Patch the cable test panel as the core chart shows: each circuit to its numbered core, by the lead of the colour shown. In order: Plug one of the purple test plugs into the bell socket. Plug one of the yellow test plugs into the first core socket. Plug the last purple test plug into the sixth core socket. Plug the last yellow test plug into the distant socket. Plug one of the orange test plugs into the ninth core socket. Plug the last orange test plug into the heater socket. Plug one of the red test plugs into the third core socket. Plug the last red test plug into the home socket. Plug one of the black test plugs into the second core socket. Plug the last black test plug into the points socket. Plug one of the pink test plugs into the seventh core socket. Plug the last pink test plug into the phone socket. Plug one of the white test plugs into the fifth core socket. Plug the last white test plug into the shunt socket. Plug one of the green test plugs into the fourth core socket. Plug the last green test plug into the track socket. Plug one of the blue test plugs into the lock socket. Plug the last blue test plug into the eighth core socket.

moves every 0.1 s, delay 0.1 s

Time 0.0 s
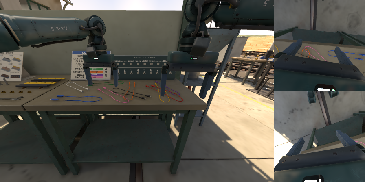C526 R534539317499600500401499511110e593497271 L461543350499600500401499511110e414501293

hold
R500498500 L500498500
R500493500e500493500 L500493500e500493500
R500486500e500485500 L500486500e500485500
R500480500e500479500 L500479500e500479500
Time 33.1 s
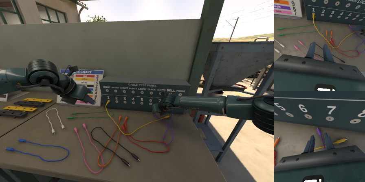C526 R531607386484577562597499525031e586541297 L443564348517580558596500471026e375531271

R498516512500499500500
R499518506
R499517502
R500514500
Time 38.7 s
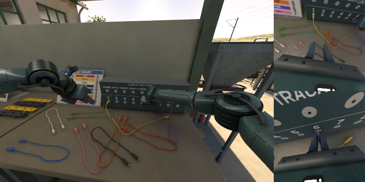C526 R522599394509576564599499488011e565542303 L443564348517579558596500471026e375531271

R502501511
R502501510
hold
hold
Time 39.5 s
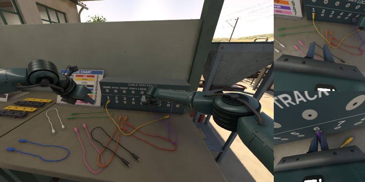C526 R522599394509576564599499488011e564542303 L443564348517579558596500471026e375531271

hold
hold
hold
R500499498 L502502501500501500497
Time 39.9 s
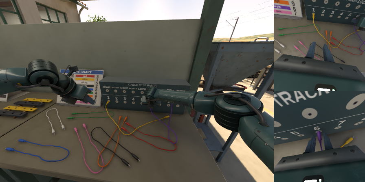C526 R522599394508576565599499488026e565542302 L443564348517580558596500471026e375531271

R499491488 L513508503499505500500
R497479476e516476495 L526516506498510500500
R496466467500500501500e521466491 L541525508497515501500
R499458463 L549530510496518502500
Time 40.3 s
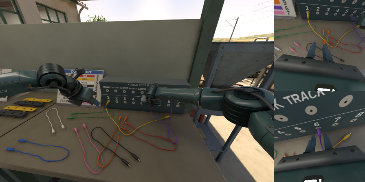C526 R521594387508576565599499489026e569537301 L451568350523581555593500462023e377530274

R515458463499499501500 L554533511496520502500e532492540
R532465466499498500500 L555533511497520502500e535494539
R545476465498497500500 L555533511497520503500
R550484462498496500500 L555534511497520503500
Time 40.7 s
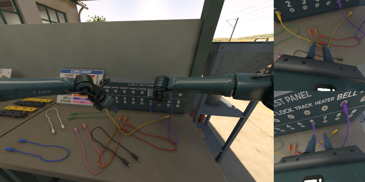C526 R530578372506576565600500491026e583524294 L473582354533585542578500438023e389526290

R551493461497496500500 L553533511497519503500
R552496460497496500500 L551534510498519503500
R552494461498496500500e550502453 L539534507499515502500
R551489461498496500500e546504448 L524533504499509501500
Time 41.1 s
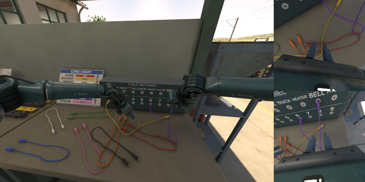C526 R551574356502578563600500497026e606522279 L494597358539588528558500419023e407531305

R549485461498495500500e541508445 L510526502500504500500
R548483462497496500500 L503519501
R544484466497496500500 L501509501
R538486471498497500500
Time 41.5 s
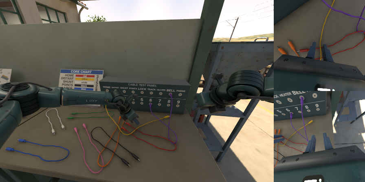C526 R571568341498579561600500503026e624525257 L499607359540588525553500416023e414537310

R529489478499497500500
R520492485 L499500500
R510496493
R503499498499500499500
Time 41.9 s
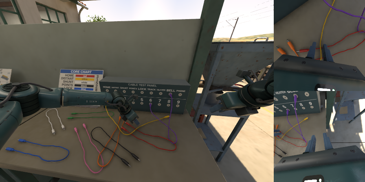C526 R582564333496580560600500506026e631531242 L499607359540588525554500416023e414538310

hold
hold
L506503503500500500492
L512507505
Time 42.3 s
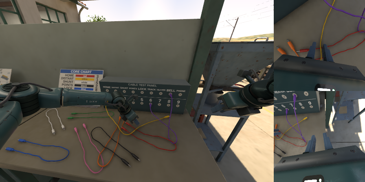C526 R582564332497580560600500506026e631531242 L499607359540588525554500416023e414538310

L517511507
L517513508
L514515507
L510516504
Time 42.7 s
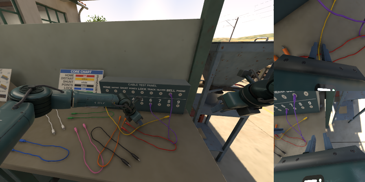C526 R582564332497580560600499506026e631531242 L505612362540588525554500416015e420540312

L505514502500500500500
L503511501e507502502
Le504499501
hold
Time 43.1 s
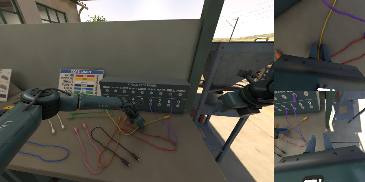C526 R582563332497580560600499506026e631531242 L508617363540588525554500416015e424543314

L500501500
hold
hold
L500501500
L500502500
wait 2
L500502500499500501485
hold
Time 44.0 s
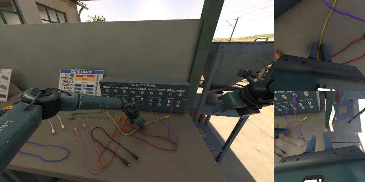C526 R582564332497580560600500506026e631531242 L508617363540588525553500416015e425543314

L500502500
hold
hold
hold
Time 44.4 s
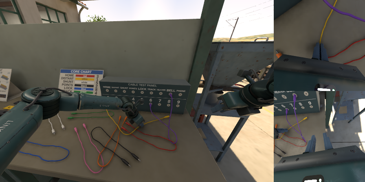C526 R582564332497580560600500506026e631531242 L507617364539589525554500416002e425543314

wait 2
L498495497
L494488496
L484479496500500499500
L474477493
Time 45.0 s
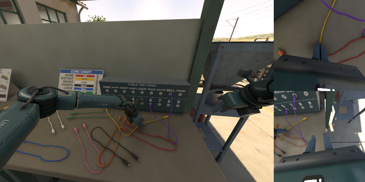C526 R582564332497580560600500506026e631531242 L505614363539589525554500416002e423542313

L465482491
L459490489
L457497488
L457499489
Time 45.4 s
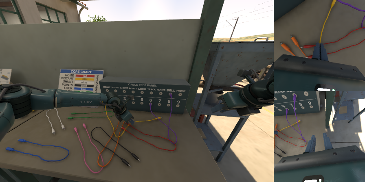C526 R582564332497580560600500506026e631531242 L490608359540588525554500416002e409538308

L458503489
L460506489e468502477
L464511490e474505480
L472513492e482506485
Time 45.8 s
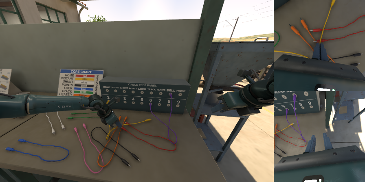C526 R582564332497580560600500506026e631531242 L473609354540588525554500416002e395539298

L480514495e486506488
L486511497500500500500e491504492
L493506498
hold
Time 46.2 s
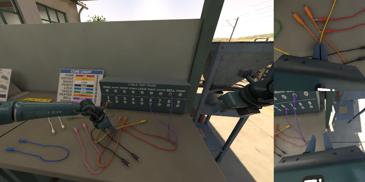C526 R582564332497580560600500506026e631531242 L465614352540588525553499416002e388541293

hold
hold
hold
hold
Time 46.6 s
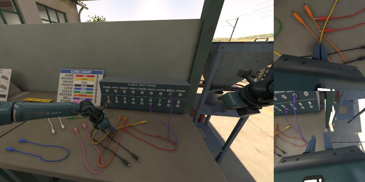C526 R582564332497580560600500506026e631531242 L465615352540588525553500416002e388542293

L500499500500500500524
hold
L500500500
hold
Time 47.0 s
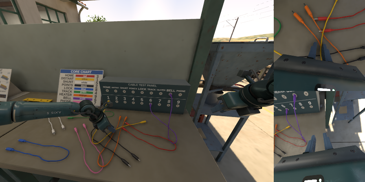C526 R582564332497580560600500506026e631531242 L465614352540588525553500416023e388541293

hold
hold
L500493501
L500482501
L503468503502500498500
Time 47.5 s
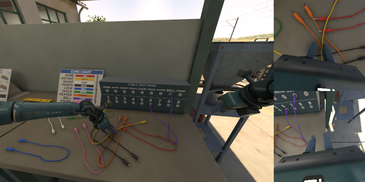C526 R582564332497580560600500506026e631531242 L465614352540588525554499416026e388541293

L507460505503500495500
L512458508505500492500
L515464510506500491500
L515473510506500491500
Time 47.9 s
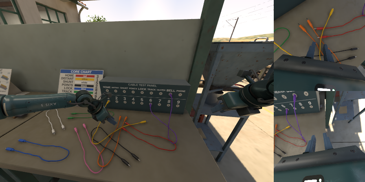C526 R582564332497580560600500506026e631531242 L468598354545584529554500416026e386538291

L512481508505499492500
L507489505503499495500e501496500
hold
L501499501
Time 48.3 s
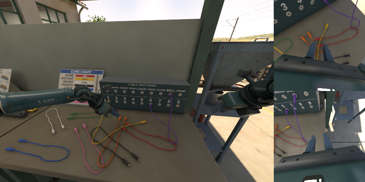C526 R582564332497580560600500506026e631531242 L473590357554577535554500416026e386537290

hold
hold
hold
L514505505500505500500
L530511512500509500500
